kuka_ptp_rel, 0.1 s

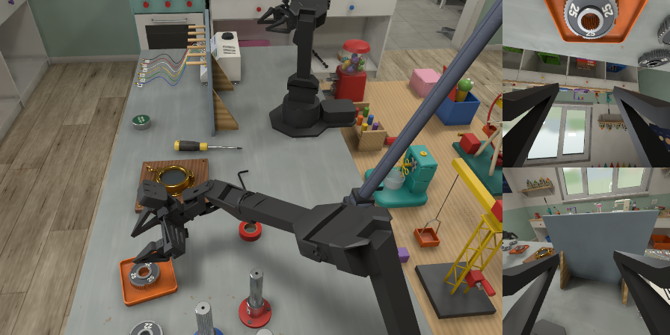R joints -110 -24 133 63 120 62, 176 -610 285, 93 30 -21, 30 -95 -4, 66. L joints 51 31 83 -66 54 98, 529 125 121, 83 14 -54, -18 98 -1, 66. Camera 348 630 770, -8 -74 -66, -100 10 1

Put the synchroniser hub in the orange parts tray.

END
